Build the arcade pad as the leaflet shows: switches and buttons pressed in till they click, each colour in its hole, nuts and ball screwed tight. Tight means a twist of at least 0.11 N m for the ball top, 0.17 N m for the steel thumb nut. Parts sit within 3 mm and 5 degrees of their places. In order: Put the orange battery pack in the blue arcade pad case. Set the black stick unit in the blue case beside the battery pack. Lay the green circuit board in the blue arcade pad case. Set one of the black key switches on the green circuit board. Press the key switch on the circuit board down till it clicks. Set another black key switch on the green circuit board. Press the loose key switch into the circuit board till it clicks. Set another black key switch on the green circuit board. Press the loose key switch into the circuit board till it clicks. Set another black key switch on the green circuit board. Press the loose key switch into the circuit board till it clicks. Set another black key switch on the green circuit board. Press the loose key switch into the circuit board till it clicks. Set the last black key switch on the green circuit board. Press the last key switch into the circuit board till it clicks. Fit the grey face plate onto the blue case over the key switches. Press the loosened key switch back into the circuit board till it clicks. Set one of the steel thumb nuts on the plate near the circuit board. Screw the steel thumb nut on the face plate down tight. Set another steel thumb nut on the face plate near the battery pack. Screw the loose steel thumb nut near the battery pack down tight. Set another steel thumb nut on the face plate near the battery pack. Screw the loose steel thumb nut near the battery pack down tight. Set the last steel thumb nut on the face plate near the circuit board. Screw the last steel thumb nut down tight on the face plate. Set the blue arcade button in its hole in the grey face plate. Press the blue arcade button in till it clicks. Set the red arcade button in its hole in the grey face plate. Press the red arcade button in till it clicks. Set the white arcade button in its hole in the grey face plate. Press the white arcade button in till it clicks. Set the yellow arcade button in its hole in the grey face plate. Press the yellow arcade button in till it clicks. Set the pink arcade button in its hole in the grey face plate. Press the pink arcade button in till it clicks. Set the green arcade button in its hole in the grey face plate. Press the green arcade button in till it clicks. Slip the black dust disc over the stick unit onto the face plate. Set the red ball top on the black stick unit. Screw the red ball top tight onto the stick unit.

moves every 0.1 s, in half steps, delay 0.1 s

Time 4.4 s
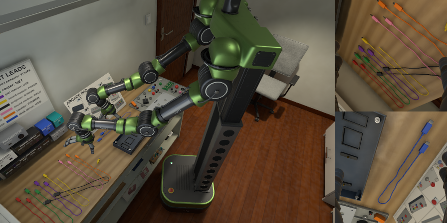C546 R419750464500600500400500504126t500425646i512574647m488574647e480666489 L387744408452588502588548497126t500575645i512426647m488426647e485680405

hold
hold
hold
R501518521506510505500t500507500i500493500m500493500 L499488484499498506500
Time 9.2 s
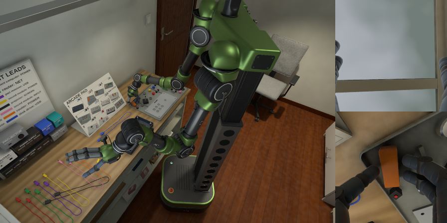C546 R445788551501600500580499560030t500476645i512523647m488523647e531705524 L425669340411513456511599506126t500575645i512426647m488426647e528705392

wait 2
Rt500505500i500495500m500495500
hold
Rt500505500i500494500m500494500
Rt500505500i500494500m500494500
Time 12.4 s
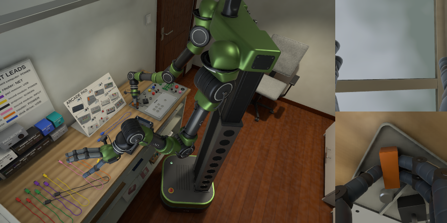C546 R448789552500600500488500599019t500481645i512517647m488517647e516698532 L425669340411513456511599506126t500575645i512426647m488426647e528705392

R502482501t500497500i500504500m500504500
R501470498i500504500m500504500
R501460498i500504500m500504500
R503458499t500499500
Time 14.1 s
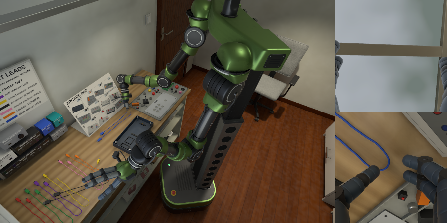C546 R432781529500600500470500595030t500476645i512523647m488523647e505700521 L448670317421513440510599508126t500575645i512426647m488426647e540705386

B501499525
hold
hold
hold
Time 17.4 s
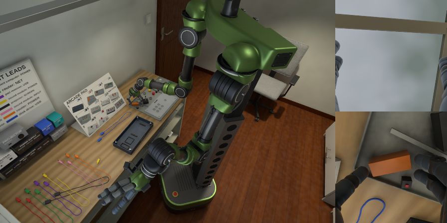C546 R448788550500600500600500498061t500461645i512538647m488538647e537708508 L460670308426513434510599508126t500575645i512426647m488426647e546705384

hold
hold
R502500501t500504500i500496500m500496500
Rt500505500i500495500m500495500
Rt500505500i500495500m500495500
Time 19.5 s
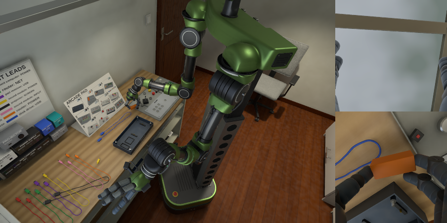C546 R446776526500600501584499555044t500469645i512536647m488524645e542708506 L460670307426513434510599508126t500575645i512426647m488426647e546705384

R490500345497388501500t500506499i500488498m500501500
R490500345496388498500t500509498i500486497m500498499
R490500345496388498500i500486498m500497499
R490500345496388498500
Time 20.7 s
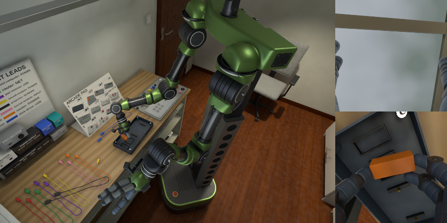C546 R441779454499600501429499571045t500468645i512536647m488524645e508702496 L460670307426513434510599508126t500575645i512426647m488426647e546705384

R500532480498484499500t500507499
R503518495
hold
hold
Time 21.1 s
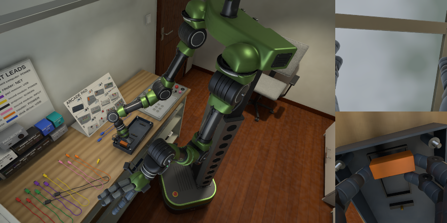C546 R441784448500600501419500559045t500468645i512535647m488524645e501699491 L460670307426513434510599508126t500575645i512426647m488426647e546705384

hold
hold
R503500499
R506500496500502500500
R509500495
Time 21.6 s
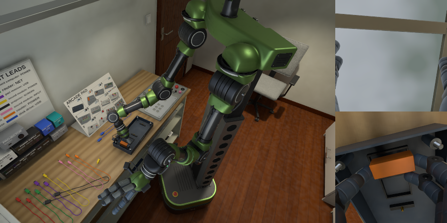C546 R441785447500600500419500559045t500468645i512535647m488524645e501699491 L460670307426513434510599508126t500575645i512426647m488426647e546705384

R508500497500504500500
R505502498
R503504499
R502508501
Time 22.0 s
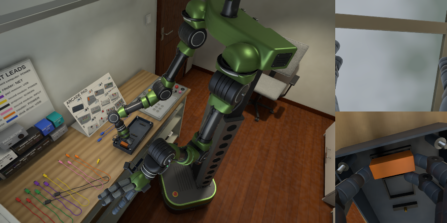C546 R442785447500600500420500560045t500468645i512535647m488524645e502699491 L460670307426513434510599508126t500575645i512426647m488426647e546705384

R501512503
R501514503
R501514503
hold
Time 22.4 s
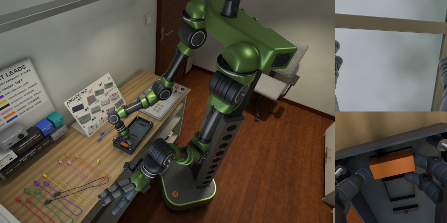C546 R442787447500600500420500560045t500468645i512535647m488524645e501699491 L460670307426513434510599508126t500575645i512426647m488426647e546705384

R502504501
hold
hold
hold
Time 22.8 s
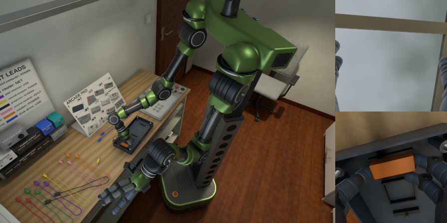C546 R442788447500600500420500560045t500468645i512535647m488524645e500698490 L460670307426513434510599508126t500575645i512426647m488426647e546705384

Rt500503499i500493499
R502498501t500499500i500499500
R502496501t500498500i500502500m500502500
R502492501t500497500i500503500m500503500
R504478506t500497500i500504500m500505500
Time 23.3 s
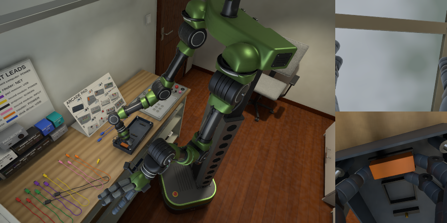C546 R442788447500600500420500560047t500466645i512537647m488525645e500698490 L460670307426513434510599508126t500575645i512426647m488426647e546705384

R505462513499506502500t500495500i500505500m500510501
R513454544499524502500i500502500m500510501
R519454576500544500500i500499499m500508501
R529464611500562500500
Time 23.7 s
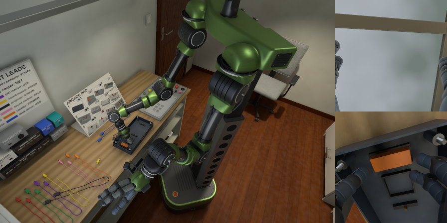C546 R442783448500600500422500563058t500462645i512541647m488533646e504700493 L460670307426513434510599508126t500575645i512426647m488426647e546705384

R534472633500574500500t500499500m500503500
R538480644500580500500
R538484649500584500500
R538484649500584500500
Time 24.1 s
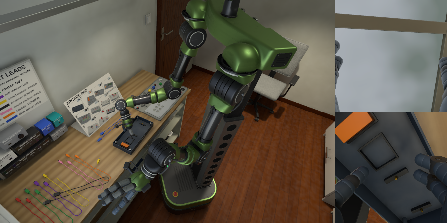C546 R447779467500600500449500586060t500461645i512539646m488538646e520706503 L460670307426513434510599508126t500575645i512426647m488426647e546705384

R538484649502584501500
R539484647502584501500
R541484648502584501500
R540484649502584501500
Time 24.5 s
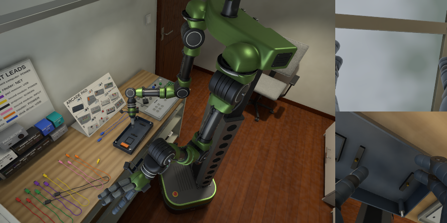C546 R452776490500600500493500600061t500461645i512539646m488538646e536708507 L460670307426513434510599508126t500575645i512426647m488426647e546705384

R538486649502584501500
R538486649503584499500
R538486649503584499500
R538486649503584499500
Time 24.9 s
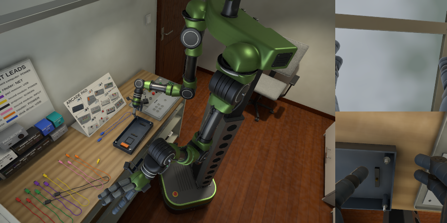C546 R458774513500600499538501593061t500461645i512539646m488538646e546708505 L460669307426513434510599508126t500575645i512426647m488426647e546705384

R537484650503584499500
R537486650503584499500
R538486649503584499500
R537486641503580499500
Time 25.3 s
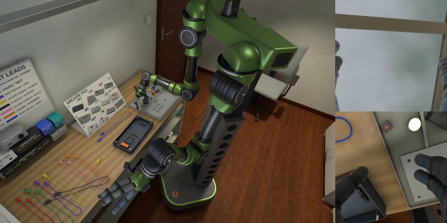C546 R463771537500600499575500566061t500461645i512539646m488538646e547707501 L460670307426513434510599508126t500575645i512426647m488426647e546705384

R533490626503572499500
R525506596503554499500
R517520563503534499500
R508522535503518499500
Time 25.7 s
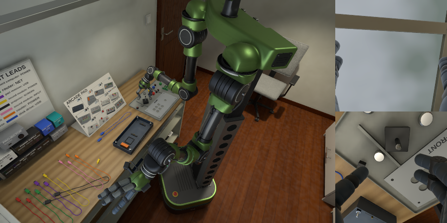C546 R468770557500600499595500532061t500461645i512539646m488538646e544707501 L460669308426513434510599508126t500575645i512426647m488426647e546705384

hold
hold
hold
hold
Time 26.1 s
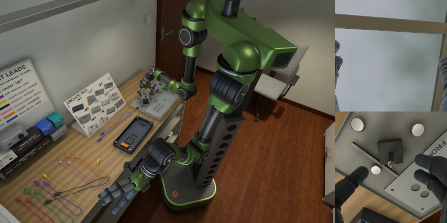C546 R469773561500600500597500524061t500461645i512539646m488538646e543708502 L460669308426513434510599508126t500575645i512426647m488426647e546705384

R502518501t500504500i500496500m500496500
R502536501t500503500i500498500m500498500
R503560504499500502500t500507499i500495500m500495500
R503570504t500501500i500499500m500499500
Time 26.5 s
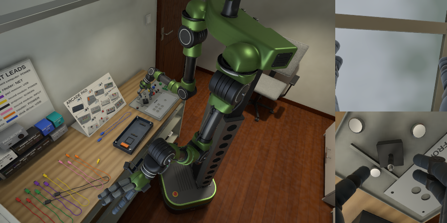C546 R469776561500600501597499524056t500463645i512537646m488536646e543708502 L460669307426513434510599508126t500575645i512426647m488426647e546705384

R503570504t500506499i500495500m500495500
R502558501499498502500t500499500i500499500m500499500
R502536501
R503518499t500497501
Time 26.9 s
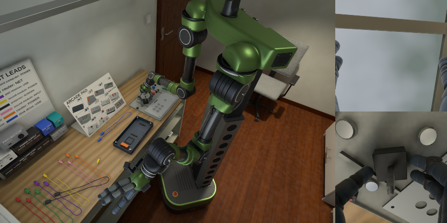C546 R469786562500600500597500525050t500467645i512534646m488533646e541708504 L460669308426513434510599508126t500575645i512426647m488426647e546705384

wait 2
R502500501
hold
Rt500504500i500496500m500496500
Rt500505500i500495500m500495500
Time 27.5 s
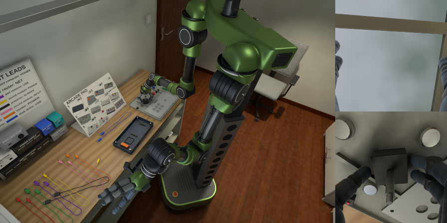C546 R469788561499600500597501525053t500464646i512534646m488534646e541708504 L460669307426513434510599508126t500575645i512426647m488426647e546705384

Rt500505500
Rt500505500i500495500m500496500
Rt500501500i500495500m500496500
Rm500499500
Rt500506498m500497499
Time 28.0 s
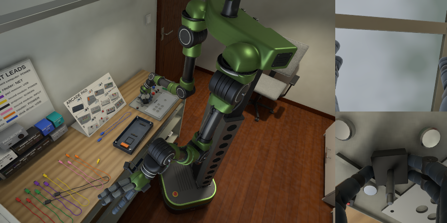C546 R469788562499600500597501525043t500469646i512528647m488529646e541708504 L460669308426513434510599508126t500575645i512426647m488426647e546705384

Rt500513497i500494499m500493499
R500496500t500518495i500490497m500489497
R499478497t500516496i500489497
R495460491500498500500i500487497m500487497
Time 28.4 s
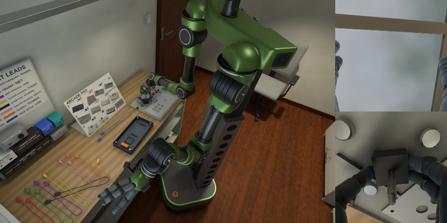C546 R469788562500600500597501525040t500471645i512528647m488529646e541708504 L460670308426513434510599508126t500575645i512426647m488426647e546705384

R480450464500492500500
R461452433500484500500
R442464404500476500500
R428474386500470500500
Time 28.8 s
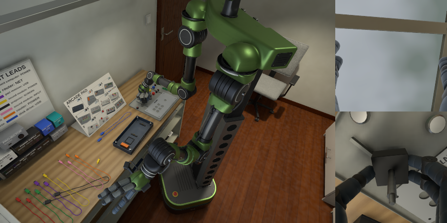C546 R465781555500600500595500530040t500471645i512528647m488528646e543708502 L460669308426513434510599508126t500575645i512426647m488426647e546705384

R427482375500468500500
R430486367499466502500
R437486362497468501500
R445486359497468501500
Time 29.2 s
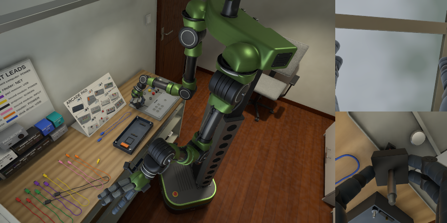C546 R453778536500600501589500546040t500471645i512528647m488528646e544708504 L460670307426513434510599508126t500575645i512426647m488426647e546705384

R454486354497468501500
R462486351499468502500
R469486350499468502500
R474486348499468502500
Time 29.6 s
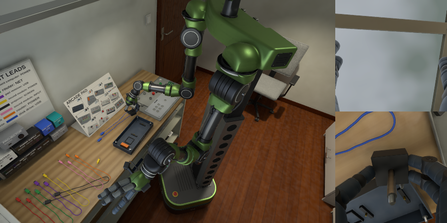C546 R446776513500600501580499560040t500471645i512528647m488528646e544708506 L460669307426513434510599508126t500575645i512426647m488426647e546705384

R483486348497468501500
R493488346497466501500
R504486347497466501500
R512486349497464501500
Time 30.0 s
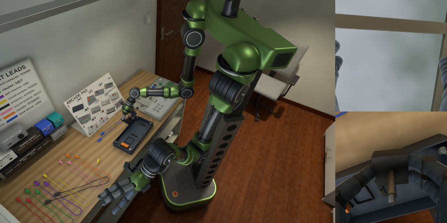C546 R444774489500600501568499574040t500471645i512528647m488528646e542708508 L460670307426513434510599508126t500575645i512426647m488426647e546705384

R518492354498464499500
R523504363498466499500
R518526391498474499500
R514548423498482499500
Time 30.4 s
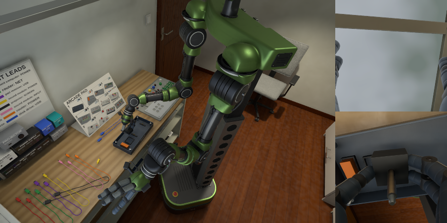C546 R446774466500600501553499585040t500471645i512528647m488528646e538708507 L460670307426513434510599508126t500575645i512426647m488426647e546705384

R509560458498488499500
R505556480497494501500
R503538493
R503520499
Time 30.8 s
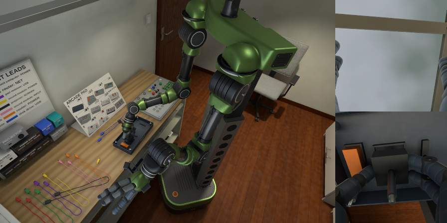C546 R447782459500600500547500588040t500471645i512528647m488528646e534708506 L460670307426513434510599508126t500575645i512426647m488426647e546705384

hold
hold
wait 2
R501500503
R501502503500502500500
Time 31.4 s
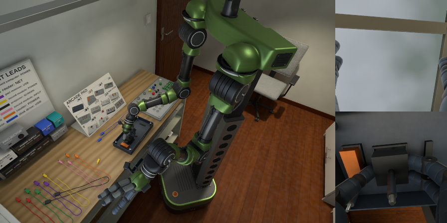C546 R447784458500600500547500588040t500471645i512528647m488528646e534708506 L460670307426513434510599508126t500575645i512426647m488426647e546705384

R501506503
R502508501
R502512501
R500512500
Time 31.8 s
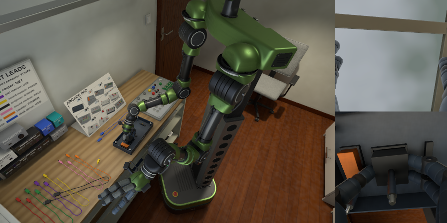C546 R448785459500600500548500588040t500471645i512528647m488528646e534708506 L460670307426513434510599508126t500575645i512426647m488426647e546705384

R500512500
hold
R502504501
hold
